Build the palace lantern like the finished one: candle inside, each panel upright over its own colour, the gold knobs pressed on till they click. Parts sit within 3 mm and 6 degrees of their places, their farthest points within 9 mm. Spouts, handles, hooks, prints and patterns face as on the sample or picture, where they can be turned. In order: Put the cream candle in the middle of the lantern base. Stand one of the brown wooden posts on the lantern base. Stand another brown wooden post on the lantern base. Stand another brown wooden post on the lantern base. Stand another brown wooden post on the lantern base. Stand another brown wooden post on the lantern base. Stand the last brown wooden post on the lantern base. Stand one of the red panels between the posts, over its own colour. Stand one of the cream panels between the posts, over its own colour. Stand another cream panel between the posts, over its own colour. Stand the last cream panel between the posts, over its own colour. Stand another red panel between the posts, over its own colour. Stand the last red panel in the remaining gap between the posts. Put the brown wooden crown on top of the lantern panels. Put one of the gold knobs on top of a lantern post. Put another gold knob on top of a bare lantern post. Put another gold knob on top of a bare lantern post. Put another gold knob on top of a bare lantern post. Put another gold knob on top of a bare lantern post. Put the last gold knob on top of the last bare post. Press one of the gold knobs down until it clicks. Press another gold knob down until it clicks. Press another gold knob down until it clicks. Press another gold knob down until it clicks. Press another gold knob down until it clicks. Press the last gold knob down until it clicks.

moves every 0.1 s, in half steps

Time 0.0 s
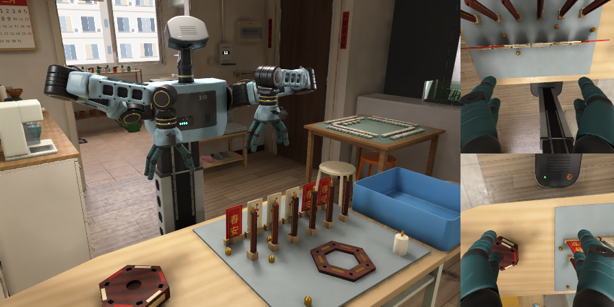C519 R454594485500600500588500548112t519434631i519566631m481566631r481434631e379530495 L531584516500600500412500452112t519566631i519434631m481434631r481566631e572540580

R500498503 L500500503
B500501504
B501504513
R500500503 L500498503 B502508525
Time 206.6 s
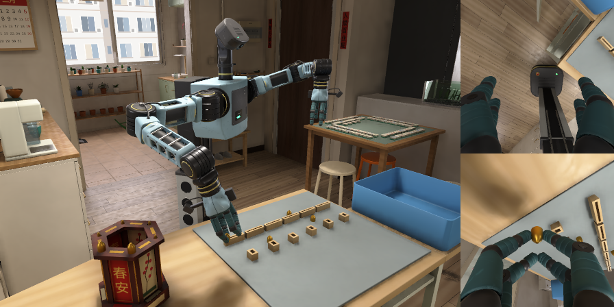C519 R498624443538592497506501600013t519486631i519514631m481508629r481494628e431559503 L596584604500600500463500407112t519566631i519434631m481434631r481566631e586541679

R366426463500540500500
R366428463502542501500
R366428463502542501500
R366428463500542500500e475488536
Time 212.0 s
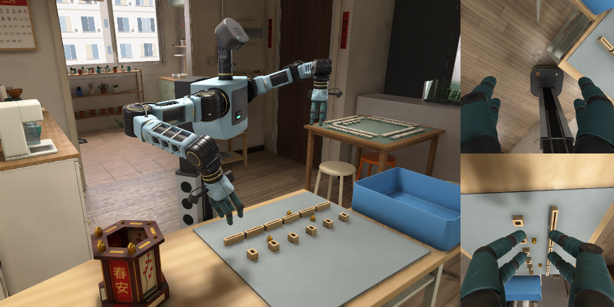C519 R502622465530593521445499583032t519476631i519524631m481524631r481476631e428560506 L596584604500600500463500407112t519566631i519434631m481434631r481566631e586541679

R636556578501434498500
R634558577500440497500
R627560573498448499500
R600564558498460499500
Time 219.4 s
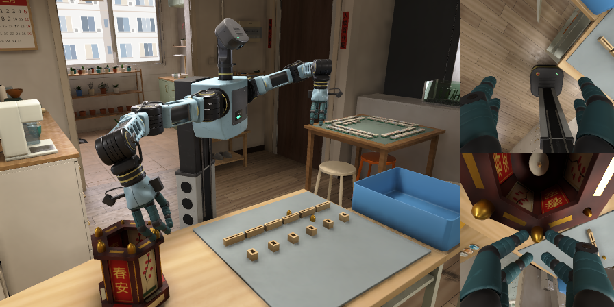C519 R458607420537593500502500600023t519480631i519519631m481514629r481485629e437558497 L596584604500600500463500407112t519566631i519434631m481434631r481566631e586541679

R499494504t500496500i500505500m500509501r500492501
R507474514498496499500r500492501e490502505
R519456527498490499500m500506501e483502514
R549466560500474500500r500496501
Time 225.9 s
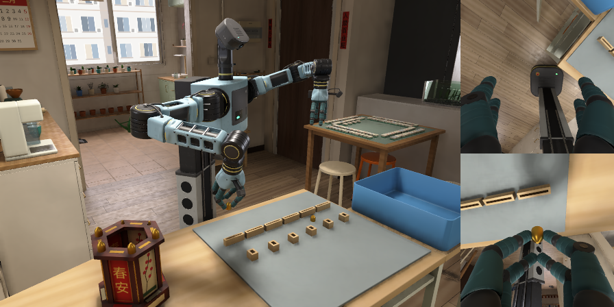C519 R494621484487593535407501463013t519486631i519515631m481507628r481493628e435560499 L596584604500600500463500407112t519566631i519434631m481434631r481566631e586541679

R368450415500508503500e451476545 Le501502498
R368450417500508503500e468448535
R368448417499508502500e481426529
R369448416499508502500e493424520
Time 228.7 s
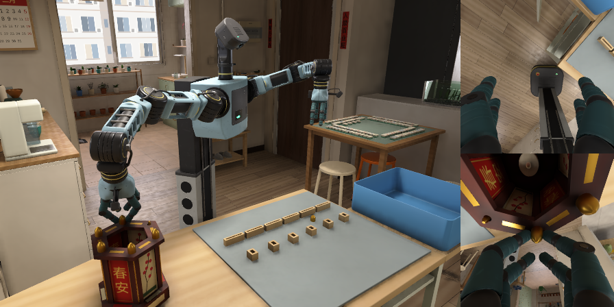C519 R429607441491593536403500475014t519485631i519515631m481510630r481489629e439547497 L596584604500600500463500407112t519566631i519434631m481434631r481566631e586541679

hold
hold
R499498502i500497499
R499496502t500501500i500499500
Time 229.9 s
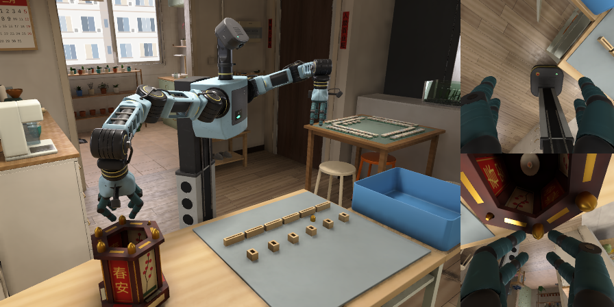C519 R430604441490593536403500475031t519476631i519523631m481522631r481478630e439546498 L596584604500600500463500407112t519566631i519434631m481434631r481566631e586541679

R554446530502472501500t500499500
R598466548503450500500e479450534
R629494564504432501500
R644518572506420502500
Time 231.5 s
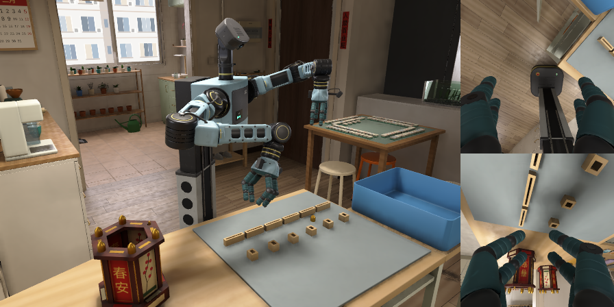C519 R523620484470586458581500442033t519476631i519524631m481524631r481476631e464564485 L596584604500600500463500407112t519566631i519434631m481434631r481566631e586541679

R642538573493392502500
R642538573494396500500e597570509
R640538573493400499500e593542511
R641538572494404498500e592512509
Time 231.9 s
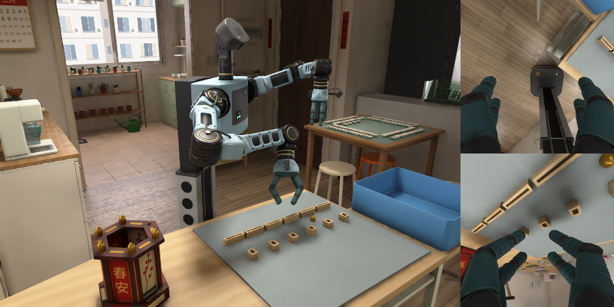C519 R548627496500584446600501500033t519476631i519524631m481524631r481476631e481577486 L596584604500600500463500407112t519566631i519434631m481434631r481566631e586541679

R638542569494412498500e593494511
R632544564494422498500e589486512
R604552551495440496500e572488514
R574554536497458497500
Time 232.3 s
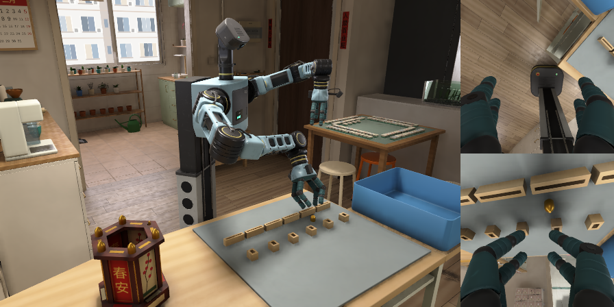C519 R570635506524582448591501542033t519476631i519524631m481524631r481476631e497576488 L596584604500600500463500407112t519566631i519434631m481434631r481566631e586541679

R539540519500476497500
hold
R502506504
hold
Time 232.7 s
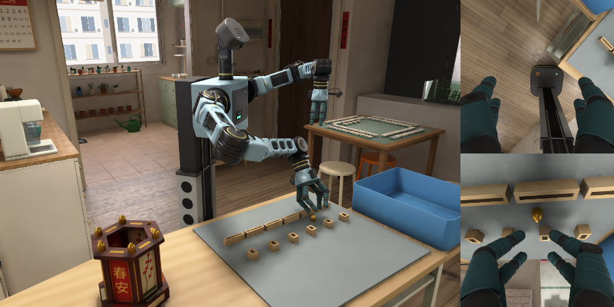C519 R574639508528582450587500549033t519476631i519524631m481524631r481476631e500577489 L596584604500600500463500407112t519566631i519434631m481434631r481566631e586541679

hold
R499520502e507502504
R497540503e516498506
R497548503e515504507
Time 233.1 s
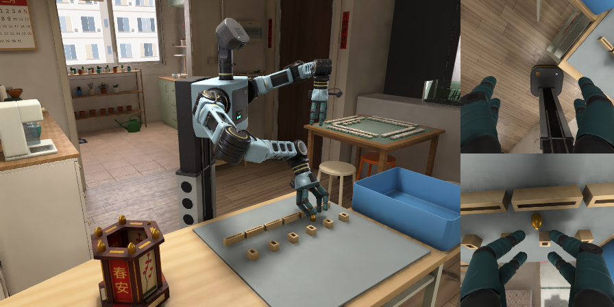C519 R574644508528582450587500549033t519476631i519524631m481524631r481476631e501577490 L596584604500600500463500407112t519566631i519434631m481434631r481566631e586541679

R497540503502500501500
R497524503
hold
hold
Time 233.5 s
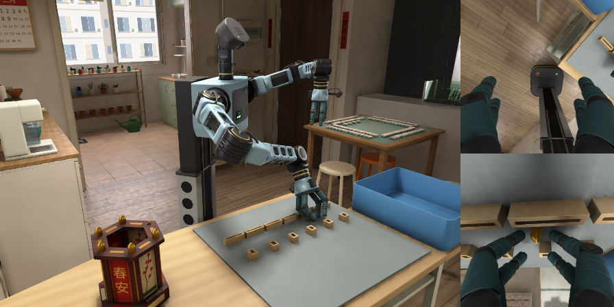C519 R574648508528582450587500549033t519476631i519524631m481524631r481476631e502578491 L596584604500600500463500407112t519566631i519434631m481434631r481566631e586541679

R497500500
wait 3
R499500502t500512500i500488500m500489500r500511500
Rt500503499i500495499m500496499r500505499
Rt500503500i500496500m500497500r500504500
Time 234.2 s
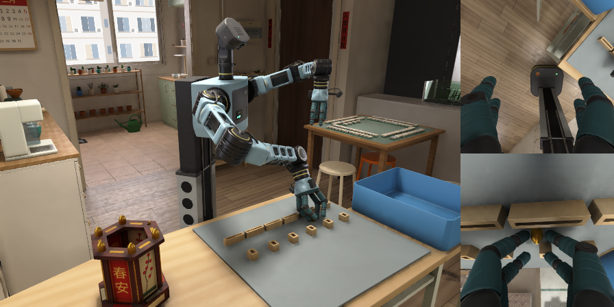C519 R574648508528582450587500549020t519482631i519518631m481518631r481482631e502578491 L596584604500600500463500407112t519566631i519434631m481434631r481566631e586541679

R499500502t500505500i500495500m500496500r500505500
Rt500504500i500496500
Rt500505500i500495500
Rt500501500i500499500r500501500
Rt500503499i500494498m500496499r500504498
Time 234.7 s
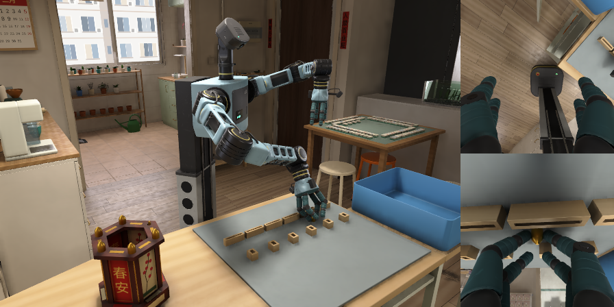C519 R574649508528582450587500549015t519484631i519516631m481515631r481486631e502578491 L596584604500600500463500407112t519566631i519434631m481434631r481566631e586541679

Rt500507497i500489496m500492497r500509496
R496494499
R485474493500504500500m500494497
R467452483500508500500t500506498
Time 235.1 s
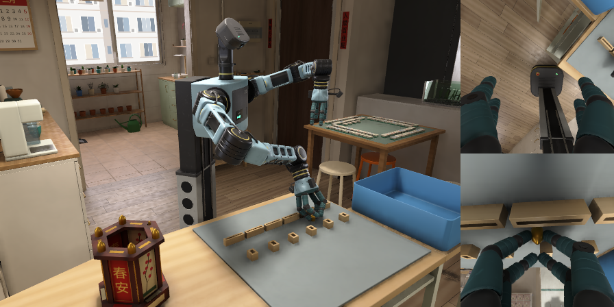C519 R573647508527582450588500548013t519486630i519515631m481508628r481493628e501577490 L596584604500600500463500407112t519566631i519434631m481434631r481566631e586541679

R435442466498520499500m500498499
R402442446500532500500
R381446433500542500500
R370452427499548502500
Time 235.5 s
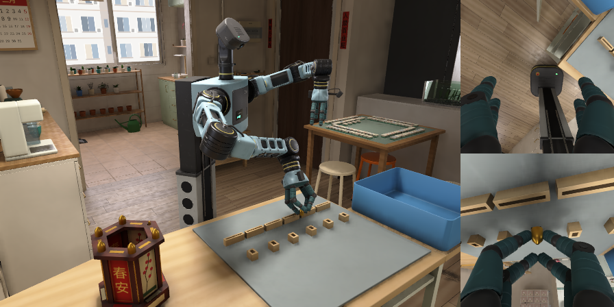C519 R558637500519582447594499533013t519486630i519515631m481508628r481494628e488571485 L596584604500600500463500407112t519566631i519434631m481434631r481566631e586541679

R366456426499554502500
R364456425499558502500
R364456425499560502500
R366456423499562502500
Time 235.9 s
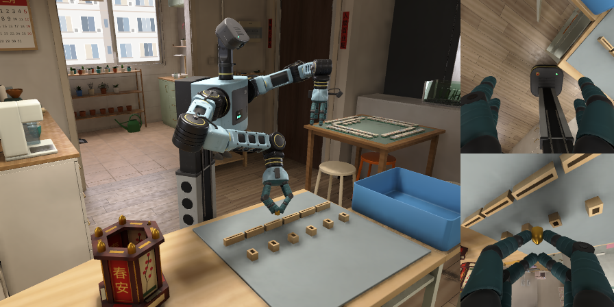C519 R535630486501582443600500501013t519486630i519515631m481508628r481494628e468564485 L596584604500600500463500407112t519566631i519434631m481434631r481566631e586541679

R364456425499564502500
R364456425499566502500
R366456423499566502500
R366456423499566502500e413476544
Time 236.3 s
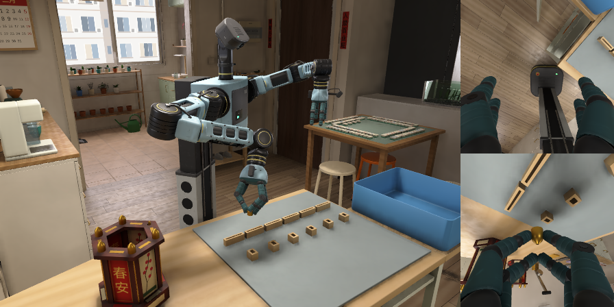C519 R511622472479582447593500463013t519486630i519515631m481508628r481494628e449557490 L596584604500600500463500407112t519566631i519434631m481434631r481566631e586541679

R366456423499566502500e422482546
R364456422500566500500e427486549
R363456424500564500500e440486546
R363454424499562502500e454490539
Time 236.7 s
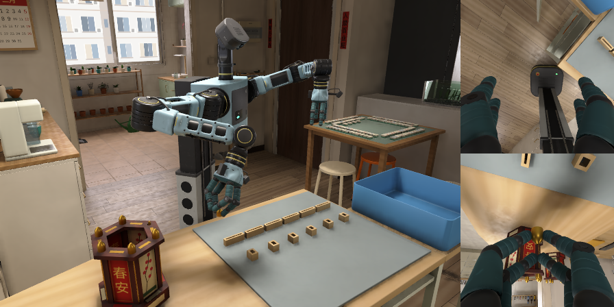C519 R487615459461582459572500430013t519486630i519515631m481508628r481494628e435553499 L596584604500600500463500407112t519566631i519434631m481434631r481566631e586541679

R363454424499560502500e469480531
R364454422499556502500e475474526
R363456424499552502500e487464518
R369456426499546502500e497468510
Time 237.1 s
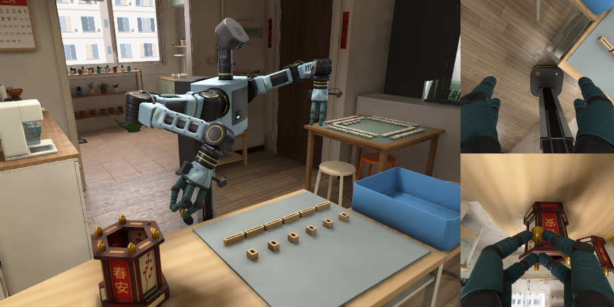C519 R463607445449582476544501410013t519486630i519515631m481508628r481494628e430549504 L596584604500600500463500407112t519566631i519434631m481434631r481566631e586541679

R384460436499538502500e502478504
R406466450499530502500e504492498
R442478469
R472490487
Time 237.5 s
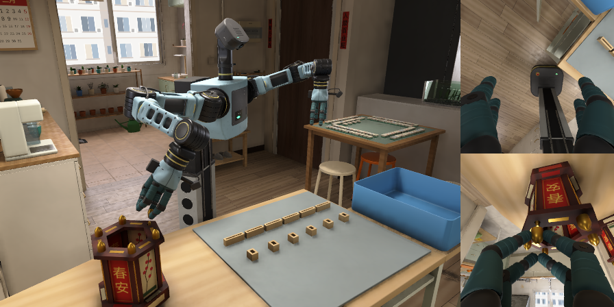C519 R446601436445582487525501403013t519486630i519515631m481508628r481494628e431547505 L596584604500600500463500407112t519566631i519434631m481434631r481566631e586541679

hold
hold
hold
R497504503
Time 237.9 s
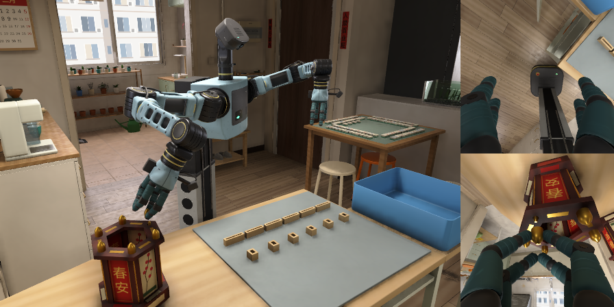C519 R445601435444582486525501403013t519486630i519515631m481508628r481494628e431547505 L596584604500600500463500407112t519566631i519434631m481434631r481566631e586541679

R498510506
R498514506
R498514506
R499514504
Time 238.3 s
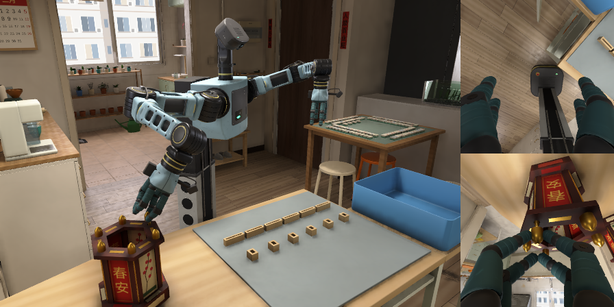C519 R444604436444582486525501403013t519486630i519515631m481508628r481494628e431547505 L596584604500600500463500407112t519566631i519434631m481434631r481566631e586541679

R499514504
R499512502i500489496
R499508502
R499504502
